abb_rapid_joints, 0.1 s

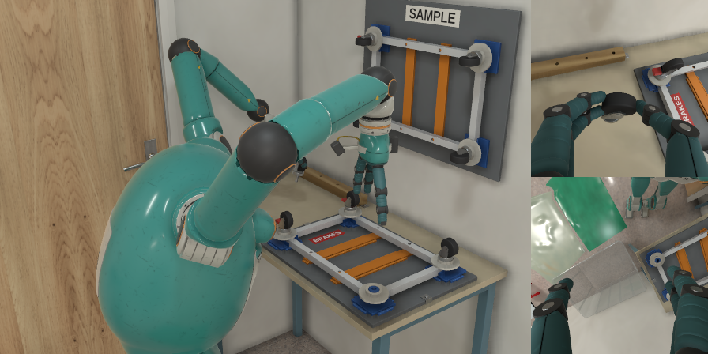R joints -4 140 51 101 139 -95 -46, 366 -243 1191, 0 0 -100, 0 100 0, 126, tips 0 -75 146, 12 74 147, -12 74 147. L joints 45 146 -70 128 -46 9 -100, 346 539 987, 59 8 -81, 16 -99 2, 39, tips 0 29 144, 12 -26 146, -12 -29 146. Torso joints 445. Base. Camera 54 -1304 1691, 9 92 -38, 99 -11 -3
T_ROB_R: MoveAbsJ [-4.0,139.9,50.6,101.3,138.8,-94.9,-46.0], vmax, fine, tool0;
T_ROB_R: g_MoveTo 126.1;
T_ROB_R: Set_thumb [0.0,-74.9,145.6];
T_ROB_R: Set_index [11.5,73.6,146.7];
T_ROB_R: Set_middle [-11.5,73.6,146.7];
T_ROB_L: MoveAbsJ [45.5,146.2,-69.9,128.4,-45.6,9.0,-99.8], vmax, fine, tool0;
T_ROB_L: g_MoveTo 38.9;
T_ROB_L: Set_thumb [0.0,28.7,144.4];
T_ROB_L: Set_index [11.5,-26.1,145.8];
T_ROB_L: Set_middle [-11.5,-28.5,146.2];
Set_torso [445.0];
Set_base [0.0,0.0,0.0];

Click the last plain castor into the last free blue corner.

T_ROB_R: MoveAbsJ [-4.1,139.9,50.6,101.2,138.7,-94.9,-46.1], vmax, fine, tool0;
T_ROB_L: MoveAbsJ [42.2,146.5,-64.3,131.0,-66.6,8.7,-75.3], vmax, fine, tool0;
T_ROB_L: g_MoveTo 24.0;
T_ROB_L: Set_thumb [0.0,-9.8,125.9];
T_ROB_L: Set_index [11.5,3.4,134.3];
T_ROB_L: Set_middle [-11.5,4.5,133.2];
